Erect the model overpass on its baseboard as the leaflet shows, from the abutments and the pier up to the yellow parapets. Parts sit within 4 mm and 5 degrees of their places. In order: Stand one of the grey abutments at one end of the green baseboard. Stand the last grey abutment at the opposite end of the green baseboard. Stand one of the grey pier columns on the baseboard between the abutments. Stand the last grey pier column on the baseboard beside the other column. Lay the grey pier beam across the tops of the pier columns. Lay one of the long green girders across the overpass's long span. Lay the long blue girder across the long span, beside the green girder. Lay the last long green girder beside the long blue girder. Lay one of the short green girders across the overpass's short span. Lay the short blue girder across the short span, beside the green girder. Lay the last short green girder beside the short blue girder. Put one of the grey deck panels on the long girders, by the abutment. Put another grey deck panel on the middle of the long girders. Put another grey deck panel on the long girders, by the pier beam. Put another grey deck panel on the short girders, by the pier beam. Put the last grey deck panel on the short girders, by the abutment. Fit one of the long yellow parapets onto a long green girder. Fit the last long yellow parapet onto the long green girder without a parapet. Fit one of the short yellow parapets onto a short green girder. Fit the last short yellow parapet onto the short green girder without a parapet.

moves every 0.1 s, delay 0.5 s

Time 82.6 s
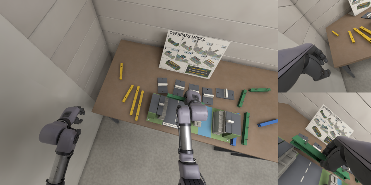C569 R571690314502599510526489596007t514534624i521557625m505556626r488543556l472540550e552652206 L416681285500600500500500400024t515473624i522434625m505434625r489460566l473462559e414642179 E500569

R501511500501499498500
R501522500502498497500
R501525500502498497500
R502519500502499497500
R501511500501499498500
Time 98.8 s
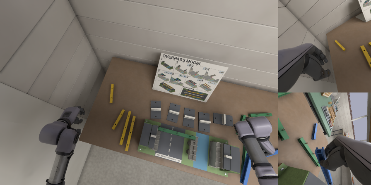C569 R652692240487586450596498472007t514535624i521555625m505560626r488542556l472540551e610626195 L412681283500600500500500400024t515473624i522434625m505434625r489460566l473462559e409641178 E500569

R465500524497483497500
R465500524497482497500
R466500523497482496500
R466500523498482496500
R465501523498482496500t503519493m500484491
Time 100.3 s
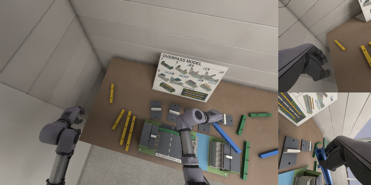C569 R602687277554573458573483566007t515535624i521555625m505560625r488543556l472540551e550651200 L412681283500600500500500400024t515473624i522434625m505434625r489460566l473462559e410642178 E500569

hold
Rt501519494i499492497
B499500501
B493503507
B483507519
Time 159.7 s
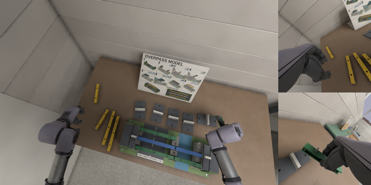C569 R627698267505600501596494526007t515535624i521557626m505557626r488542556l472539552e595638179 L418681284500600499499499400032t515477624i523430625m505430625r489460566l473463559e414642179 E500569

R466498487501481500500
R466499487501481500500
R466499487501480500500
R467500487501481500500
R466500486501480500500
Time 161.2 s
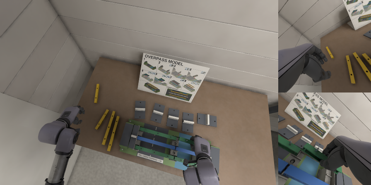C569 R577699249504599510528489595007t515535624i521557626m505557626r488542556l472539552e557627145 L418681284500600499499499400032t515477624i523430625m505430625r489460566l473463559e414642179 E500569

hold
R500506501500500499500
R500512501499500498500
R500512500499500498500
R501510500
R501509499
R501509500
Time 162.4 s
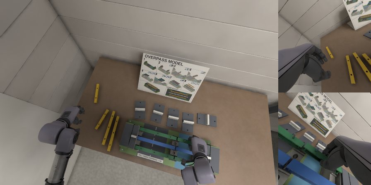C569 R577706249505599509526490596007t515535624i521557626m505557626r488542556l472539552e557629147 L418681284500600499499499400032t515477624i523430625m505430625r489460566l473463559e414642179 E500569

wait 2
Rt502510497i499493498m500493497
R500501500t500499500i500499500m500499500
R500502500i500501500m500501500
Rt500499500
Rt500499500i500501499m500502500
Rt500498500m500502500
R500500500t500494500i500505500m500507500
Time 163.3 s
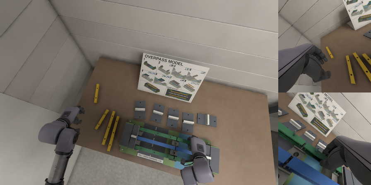C569 R577708249505599509526490596008t515534624i521557626m505557626r488543556l472540551e558630148 L418681284500600499499499400032t515477624i523430625m505430625r489460566l473463559e414642179 E500569

R500498500t500489501i501511500m500511500r500498504l500499504
R500490500t500485501i501512500m500511500r500497506
R501480503t500492501i501507500r500498507l500499504
R506476517500502500500t500499500r500499506l500499504
R511477534499504501500r500500504l500499504
R515480546498504501500r500500503l500499504
R516484550498504501500
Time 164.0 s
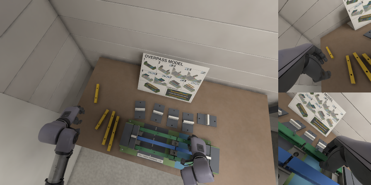C569 R577708249505599509526490596020t515528624i522563626m505564626r488543556l472540551e558630148 L418681284500600499499499400032t515477624i523430625m505430625r489460566l473463559e414642179 E500569

R517487551498505501500t500501500
R517487551498505501500
R517487551499504500500
R517487550499504500500
R517487550498505501500
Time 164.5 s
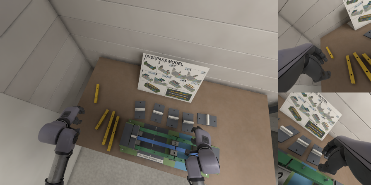C569 R581698258504600508530491595033t515522625i523570626m505571626r489540565l473538558e563635155 L418681284500600499499499400032t515477624i523430625m505430625r489460566l473463559e414642179 E500569

R517487551498505501500
R517486552499505501500
R517487551499504501500
R518489552499504500500
R517492549499505500500
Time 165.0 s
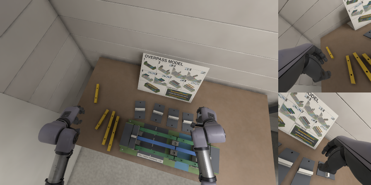C569 R590691286503600505538494592032t515523625i523570626m505571626r489540566l473538559e573647182 L418681284500600499499499400032t515477624i523430625m505430625r489460566l473463559e414642179 E500569

R512500538499504501500
R508508524499503501500
R504508511
hold
hold
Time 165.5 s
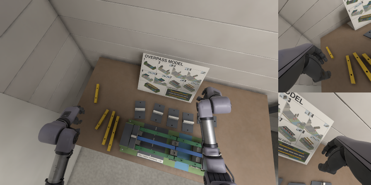C569 R600684316501600501546499589032t515523625i523570626m505571626r489540566l473538559e578649213 L418681284500600499499499400032t515477624i523430625m505430625r489460566l473463559e414642179 E500569

hold
hold
B499500501
B495503507
B486510520
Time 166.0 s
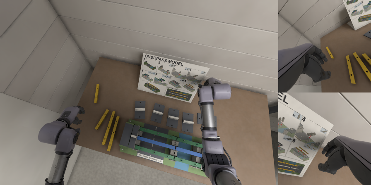C569 R604685328499600499550501586032t515523625i523570626m505571626r489540566l473538559e578647227 L418681284500600499499499400032t515477624i523430625m505430625r489460566l473463559e414642179 E500569

B476517535
B466523549
B458527559
R500500500 B452531568
B450532572
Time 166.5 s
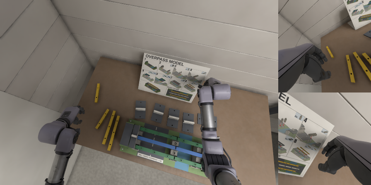C569 R601684327500600500549500587032t515523625i523570626m505571626r489540566l473538559e576646226 L415681281501600499500499400032t515477624i523430625m505430625r489460566l473463559e413642177 E500569

B450532573
B449532573
B454530566
B460526557
B468521546
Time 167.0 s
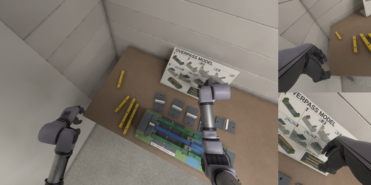C569 R596686327499600499548501588032t515523625i523570626m505571626r489540566l473538559e575647227 L411682278500600499502499400032t515477624i523430625m505430625r489460566l473463559e412643178 E500569

B477516534
B488509519
hold
hold
hold
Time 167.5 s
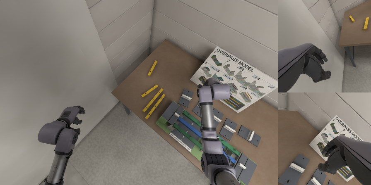C568 R605684328500600499550501586032t515523625i523570626m505571626r489540566l473538559e578645228 L418680284501600499499499400032t515477624i523430625m505430625r489460566l473463559e415641180 E500569

hold
hold
hold
R500511500t500501500i500499500m500499500
R499524500
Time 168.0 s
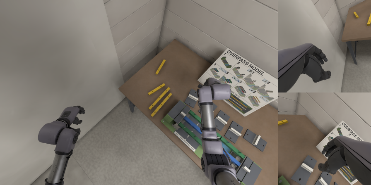C569 R604687329500600500549500587032t515523625i523570626m505571626r489540566l473538559e578648228 L418683284501600500500500400032t515477624i523430625m505430625r489460566l473463559e415643179 E500569

R498537500
R499544501
R499548501501499499500
R498547501
R498540501
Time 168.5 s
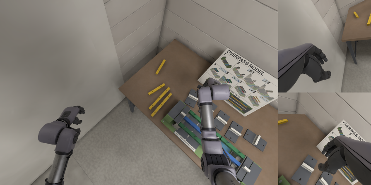C569 R604690329499600500549501587031t515524625i523570626m505570626r489540566l473538559e578648228 L418683283500600499500499400032t515477624i523430625m505430625r489460566l473463559e415644179 E500569

R499529501
R500515500
R500505500
hold
hold
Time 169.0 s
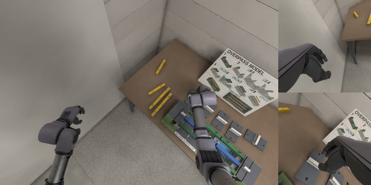C569 R603714330500600500549500587030t515524625i522570626m505570626r489540566l473538559e573649230 L418683283500600499500499400032t515477624i523430625m505430625r489460566l473463559e415644179 E500569

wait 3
R501500500
hold
hold
R500500501
hold
R500501500t500502500i500497500m500498500
R500507500t500505500i499494500m500494500
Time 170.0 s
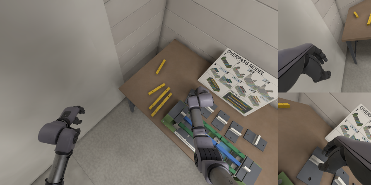C569 R603720330500600500549500587030t515524625i522570626m505570626r489540566l473538559e572648233 L418683283500600499500499400032t515477624i523430625m505430625r489460566l473463559e415644179 E500569

R500513500t500505500
R500514501t500505500i499494500m500494500
R500514500t500505500i499494500m500494500
R500512500t500504500i499494500m500494500
R499510499t500505500i499494500m500494500
R499505500t500505500i499493500m500494500
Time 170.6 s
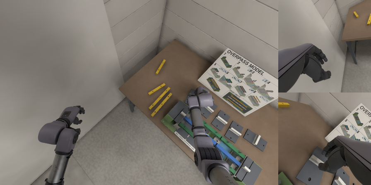C569 R603721330500600500549500587026t515526625i522567626m505568626r489540566l473538559e571648234 L418683283500600499500499400032t515477624i523430625m505430625r489460566l473463559e415644179 E500569

R500502500499500500500t500503500i500499500m500494500
Rt500506498i500496498m500497498
Rt501514495i499493496m500495496r500500498l500500498
Rt502522491i499489495m500492494r500500497
Rt503522492i499488496m500490495l500500497
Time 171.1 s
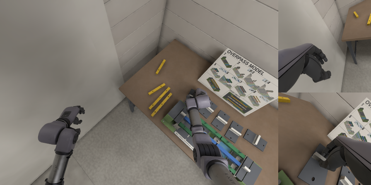C569 R603728330500600500549500587011t515533625i521559626m505558626r489540566l473538559e571647237 L418683283500600499500499400032t515477624i523430625m505430625r489460566l473463559e415644179 E500569

Ri499488496r500500497
R500497500r500500497l500500498
R500486500l500500498
R500473500501501500500r500500497l500500498
R500459500501503500500
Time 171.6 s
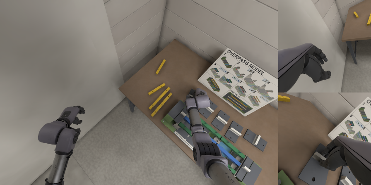C569 R603728330500600499549500587007t515535624i521557625m505556625r489540564l473538558e570647238 L418683283500600499500499400032t515477624i523430625m505430625r489460566l473463559e415644179 E500569

R500450498500504500500r500501497l500501498
R497445492500504500500
R493448484500504500500
R486457471500504500500r500501498l500501498
R482466461500504499500
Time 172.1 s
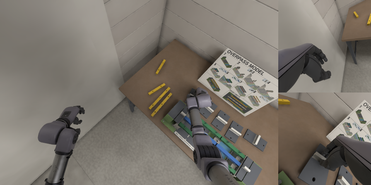C569 R603722330500600500549500587007t515535624i521557626m505556625r489540560l473538555e571648234 L418683283500600499500499400032t515477624i523430625m505430625r489460566l473463559e415644179 E500569

R479479453500504499500
R477488450500504500500
R477495450500505500500
R477497449500505500500
R477501451500504500500
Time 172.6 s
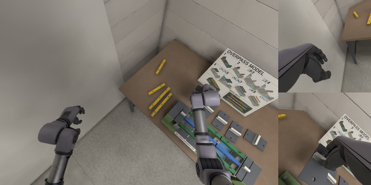C569 R600696323501600501556499583006t515535624i521557626m505556625r488542557l472539552e572651221 L418683283501600499500499400032t515477624i523430625m505430625r489460566l473463559e415644179 E500569

R479504454500504500500
R486509469
R493512484500502500500
R498509494
hold
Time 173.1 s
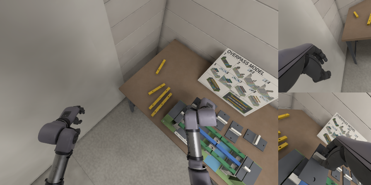C569 R588689297502600502562497578006t515535624i521557626m505556625r488542556l472540551e562653196 L418683283500600499500499400032t515477624i523430625m505430625r489460566l473463559e415644179 E500569

hold
hold
hold
hold
hold
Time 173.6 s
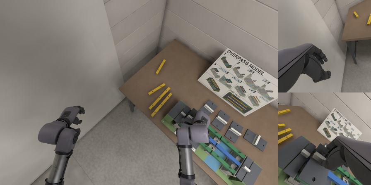C569 R582693282503600503566496575006t515535624i521557626m505556625r488542556l472540551e551650182 L418683283500600499500499400032t515477624i523430625m505430625r489460566l473463559e415644179 E500569

R499505501499500501500
R499509502499500502500
R500510502
R500509500
R500508500
R500508500
R501508500
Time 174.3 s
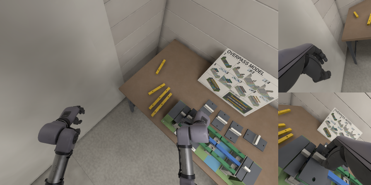C569 R582694282502600502566497575006t515535624i521557626m505556625r488542556l472540551e551650183 L418683283500600499500499400032t515477624i523430625m505430625r489460566l473463559e415644179 E500569

R500508500
hold
R500501500
hold
hold
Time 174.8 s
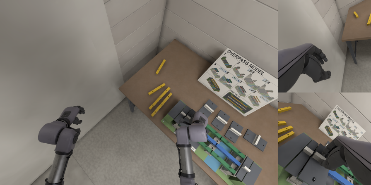C569 R582699283501600502566498575006t515535624i521557626m505556625r488542556l472540551e552650183 L418683283500600499500499400032t515477624i523430625m505430625r489460566l473463559e415644179 E500569

hold
R500501500t501511497i499494498m500495498
Rt499500500i500499500m500499500
R500501500t500499500i500501500m500501500
R500502500i500501500
Rt500500499i500501500m500501500
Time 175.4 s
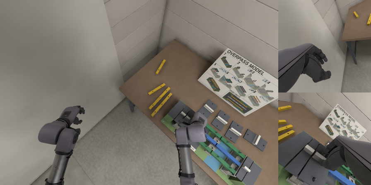C569 R582701283501600502566498575007t515535624i521557626m505556625r488542556l472540551e553650183 L418683283500600499500499400032t515477624i523430625m505430625r489460566l473463559e415644179 E500569

R500500500t500499500i500501500m500502500
R500499500t500496500i501505500m500506500r500500501
R500497500t500491500i501510499m500509500r500499505l500499504
R500490500t500491500i501511500m500510500l501498505
R502483501t500495500i501507500r500499505l501498506
R512479507r500499505l500499505
R525480514r500499505
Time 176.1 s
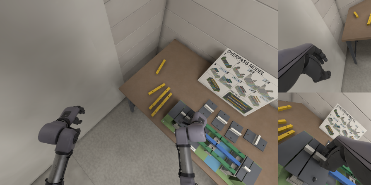C569 R582702283501600502566498575012t515532624i521559626m505558626r488542556l472540551e553650183 L418683283500600499500499400032t515477624i523430625m505430625r489460566l473463559e415644179 E500569

R536490520500501500500
R542503523
R544509524499502500500r500500501
R544510524
R543511524500501500500
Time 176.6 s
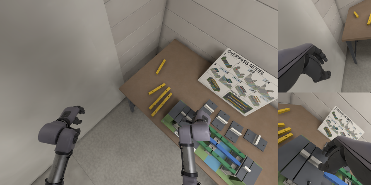C569 R585695285501600502566498575031t515524624i522569626m505569625r489540563l473537558e555651184 L418683283500600499500499400032t515477624i523430625m505430625r489460566l473463559e415643179 E500569

R542513523500501500500
R540517522500502500500
R538523521
R530531517
R522538512500501499500
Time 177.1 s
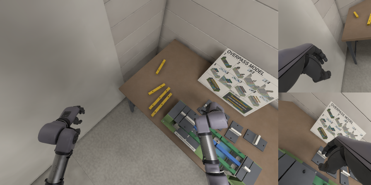C569 R607697297500600501567499574030t515524624i522569626m505569625r489540566l473538559e580650195 L418683283500600499500499400032t515477624i523430625m505430625r489460566l473463559e415643179 E500569

R510537506
R501529502501501500500
R499517500
hold
hold
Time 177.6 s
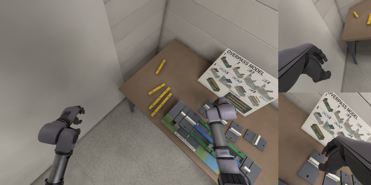C569 R627709308500600500569500572030t515524624i522570626m505569625r489540566l473538559e591647210 L418683283500600499500499400032t515477624i523430625m505430625r489460566l473463559e415644179 E500569

hold
R499501500
hold
hold
hold
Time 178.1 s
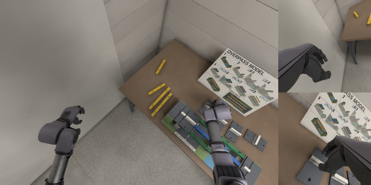C569 R629719309500600501570500571030t515524624i522570626m505569625r489540566l473538559e588647217 L418683283500600499500499400032t515477624i523430625m505430625r489460566l473463559e415644179 E500569

R500507499499500500500t500504500i500495500m500496500
R500513499t500505500i499493500m500495500
R500516499t500505500m500495500
R500515499t500505500i499493500m500494500
R500512500t500504500i499493500m500495500
R500510500t500504500i499493500m500494500
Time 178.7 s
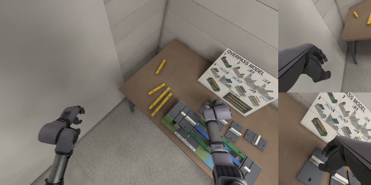C569 R628719309500600501570500571030t515524624i522570626m505569625r489540566l473538559e587647217 L418683283500600499500499400032t515477624i523430625m505430625r489460566l473463559e415644179 E500569

R500506500t500505500i500496499m500494500
Rt500505500i500499499m500494500
Rt501500500m500494500
Rt501505499i500496499m500498499
Rt501513496i499492498m500495497r500500498l500500499
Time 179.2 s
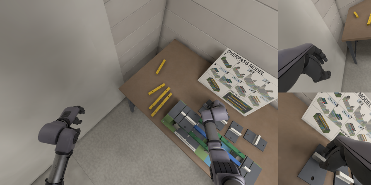C569 R629727309500600500570500572015t515531624i522560626m505562626r489540566l473538559e585648220 L418683283500600499500499400032t515477624i523430625m505430625r489460566l473463559e415644179 E500569

Rt502522492i499489496m500492494r500500497l500500497
R500499500t502524491i499489496m500490494
R500496500i499488496m500490495r500500497
R501486500500500499500r500500497l500500498
R501475500t503522492l500500498
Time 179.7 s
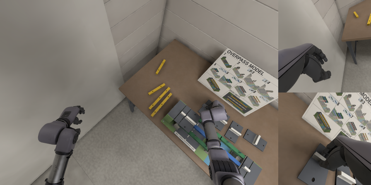C569 R629728309500600500570500571009t515532625i521557625m505556626r489540566l473538559e585648221 L418683283500600499500499400032t515477624i523430625m505430625r489460566l473463559e415644179 E500569

R500460500i499488495m500489495r500500497l500500498
R498449499500499500500l500501498
R494445493500498500500
R488448485r500501497l500501498
R480457476500499500500
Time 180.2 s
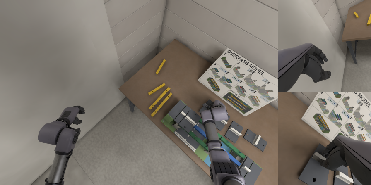C569 R629724309501600500570500571007t514535624i521556626m505556625r489540561l473538555e585648220 L418683283500600499500499400032t515477624i523430625m505430625r489460566l473463559e415644179 E500569

R473467468500499500500
R468478461500498500500r500501499l500501499
R466488457
R465495456500499500500
R463498456500499500500
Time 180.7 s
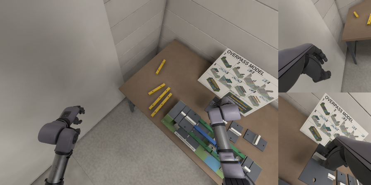C569 R626700305501600500569499572006t514534624i521556626m505556626r489540558l473539553e594645207 L418683283501600499500499400032t515477624i523430625m505430625r489460566l473463559e415643179 E500569

R465501457500499500500
R469504462500499500500
R479509474
R489512487
R496508495500499500500
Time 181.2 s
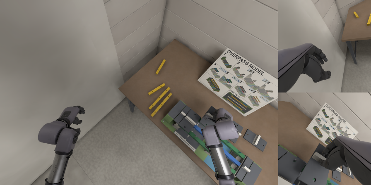C569 R608689283503600502567497574006t514534624i521556626m505556626r488542556l472540551e591643184 L418683283500600499500499400032t515477624i523430625m505430625r489460566l473463559e415644179 E500569

hold
R500500500
hold
hold
hold
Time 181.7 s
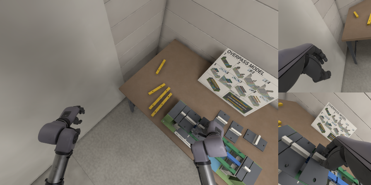C569 R596693268503600502566497575006t514534624i521556626m505556626r488542556l472540551e574642167 L418683283500600499500499400032t515477624i523430625m505430625r489460566l473463559e415644179 E500569

hold
R501504501501502502500
R502509502502504503500t505522492i499488495r500501500l500501499
R502510501
R500509501
R500509500
R500509500
R500509500500501500500
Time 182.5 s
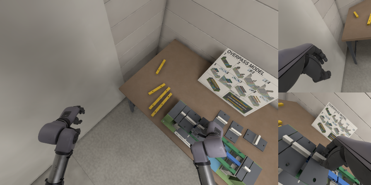C569 R596694268502600502567497574006t514534624i521556626m505556626r488542556l472540551e574642167 L418683283500600499500499400032t515477624i523430625m505430625r489460566l473463559e415644179 E500569

R500508500
R500505500
hold
hold
hold
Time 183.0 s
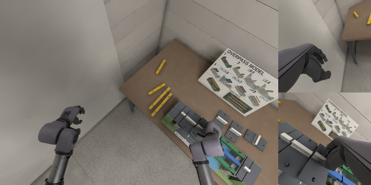C569 R596699269500600504568497573006t515534625i521556626m505555625r488543556l472541550e574643168 L418683283500600499500499400032t515477624i523430625m505430625r489460566l473463559e415644179 E500569

hold
R500501500t501511497i499494498m500495498
Rt500499500i500499500m500499500
R500502500i500501500m500501500
hold
Rt501500500i500501500m500501500
R500500500i500502500m500502500
R500499500t500496500i501506500m500506500
R500497500t500492499i501510499m500510499r500498504l500499504
R500490500t500490499i501511499m500511499r500499505l501497505
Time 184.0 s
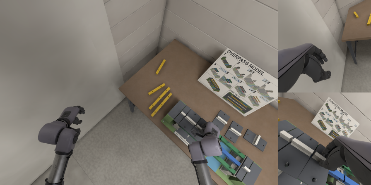C569 R596702269500600504569497572009t515532625i521557626m505556626r488543556l472541550e573643168 L418683283500600499500499400032t515477624i523430625m505430625r489460566l473463559e415644179 E500569

R502483501t500494500i501507500m500508500r500499505l500499505
R514479505500499500500t500499500r500499506l500499504
R528480510l500499504
R540490514499499500500r500499504
R544503516499499500500
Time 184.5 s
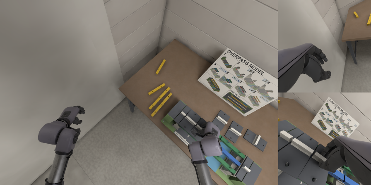C569 R596701269500600503569497572022t515527624i522564625m505564625r488542558l472540552e573643168 L418683283500600499500499400032t515477624i523430625m505430625r489460566l473463559e415644179 E500569

R547509517499498500500l500500501
R548510517
R547510517499499499500
R546513517499499499500
R544517517
